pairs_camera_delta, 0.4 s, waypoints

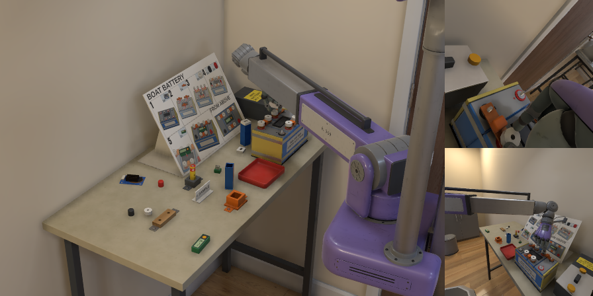R 182 -137 2435, -1 86 52, 99 6 -8, 2, tips 16 32 122, 16 65 123, 7 34 77, -8 29 70, -17 31 62. Base. Camera 1245, 0 -86 -50

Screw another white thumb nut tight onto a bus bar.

position x=+0 y=-1 z=-1 rotation rx=-1.2 ry=+10.0 rz=+5.8 grip=+2 thumb thumb_x=-1 thumb_y=-1 thumb_z=+0 index index_x=+0 index_y=+1 index_z=+0 middle middle_x=+0 middle_y=+0 middle_z=+0 ring ring_x=+0 ring_y=+0 ring_z=-1 little little_x=+0 little_y=+0 little_z=+0 | base forward=+0 left=+0 turn_left=+0.0
